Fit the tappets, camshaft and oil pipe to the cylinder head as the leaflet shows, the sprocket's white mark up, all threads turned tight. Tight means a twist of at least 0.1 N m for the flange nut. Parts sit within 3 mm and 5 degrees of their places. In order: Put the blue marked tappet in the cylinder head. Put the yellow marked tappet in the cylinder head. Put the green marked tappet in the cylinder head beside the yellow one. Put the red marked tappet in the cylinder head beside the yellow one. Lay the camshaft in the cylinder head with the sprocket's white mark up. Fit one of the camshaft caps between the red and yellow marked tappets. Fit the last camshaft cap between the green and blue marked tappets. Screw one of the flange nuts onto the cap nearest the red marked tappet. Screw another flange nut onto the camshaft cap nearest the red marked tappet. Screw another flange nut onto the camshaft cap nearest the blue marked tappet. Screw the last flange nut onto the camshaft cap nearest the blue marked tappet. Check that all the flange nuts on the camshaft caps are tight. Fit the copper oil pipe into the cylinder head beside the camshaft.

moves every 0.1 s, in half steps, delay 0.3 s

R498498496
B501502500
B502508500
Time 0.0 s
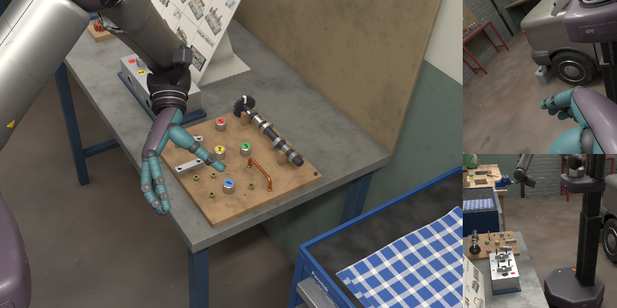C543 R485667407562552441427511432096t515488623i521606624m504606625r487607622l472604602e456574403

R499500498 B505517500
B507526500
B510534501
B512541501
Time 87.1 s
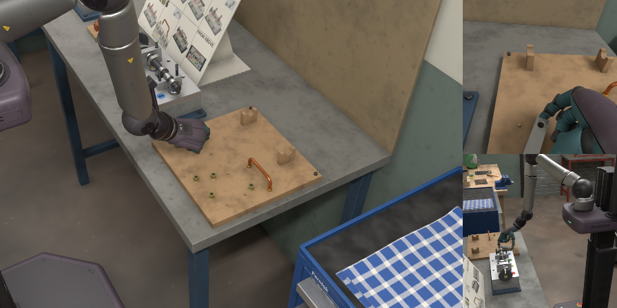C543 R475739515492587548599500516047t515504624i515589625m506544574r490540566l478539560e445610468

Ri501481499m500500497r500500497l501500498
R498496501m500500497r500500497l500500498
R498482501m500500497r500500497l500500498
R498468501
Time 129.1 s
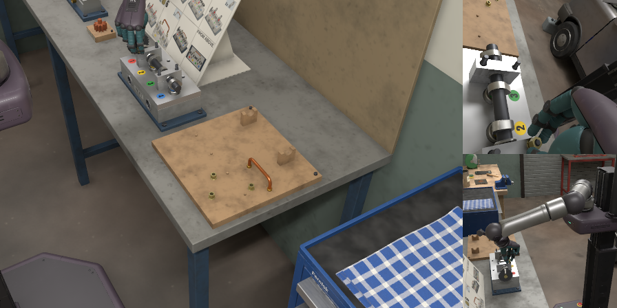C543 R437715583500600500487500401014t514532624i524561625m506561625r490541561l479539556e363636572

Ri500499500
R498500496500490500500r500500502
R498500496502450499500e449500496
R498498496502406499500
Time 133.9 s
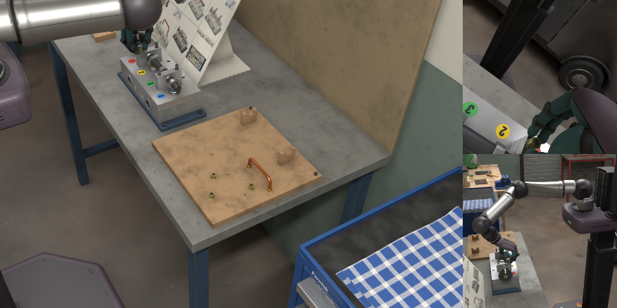C543 R437715583500600500416500446011t515532625i524558625m507557626r490540566l479539559e450647515

Rt501506498i499498498m499496498
Rt501512497i498495497m500493497r500500497l500500498
Rt501516495i498493496m500491496l501500497
Rt501511497i499494498m500493497r500500497
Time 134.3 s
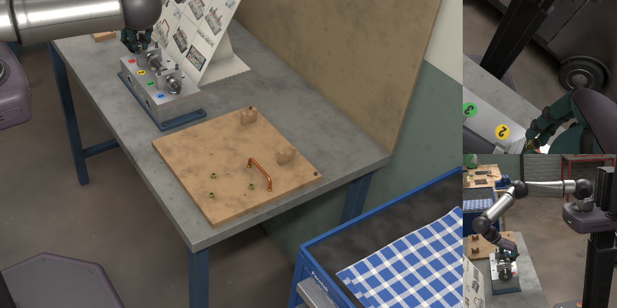C543 R437715583500600500416500446009t515531625i524554626m506556626r490540566l479539559e450646515

R499500498500514500500r500500497l501501498
R499500498500556500500l500500498e514510457
R499500498502600499500r500500497l500500498
R500498496502634499500e531510378
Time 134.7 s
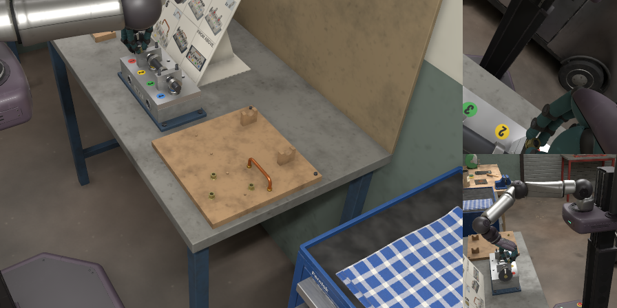C543 R437715583500600500416500446007t515533624i524554625m507555626r491540563l479539556e450647515

R500498496500648500500t501512497r500500497l500501498
R501498497501656502500t501514496i498494497m499492496l500501498e518494348
R501498497501658502500t502516495i498493497m499491495r499501498l500501498
R500500496503660501500
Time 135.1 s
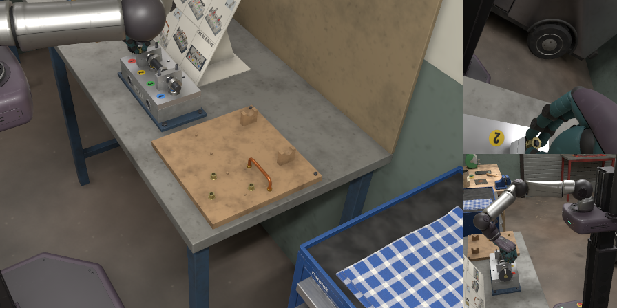C543 R437715583501600500402501482006t515533624i524554625m507554625r491540560l479540554e453647506

R498500496503652501500l500501499e489402401
R498498496503634501500r500501499
R498500496504616503500
R497500495503600501500
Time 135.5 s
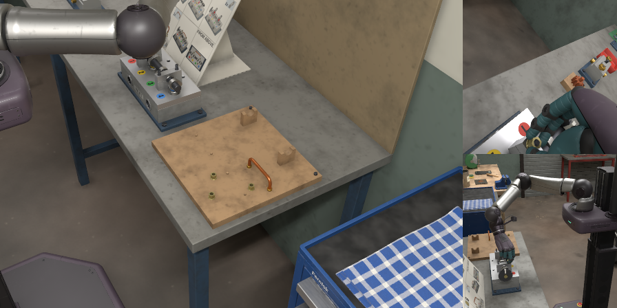C543 R437715583501600499426502568005t515534624i524554625m506555625r490540557l479541552e455643485

R496502496503584501500m499490495r500502499
R495504494503568501500
R494504492501558502500
R496500493501552502500i498495498m500491496
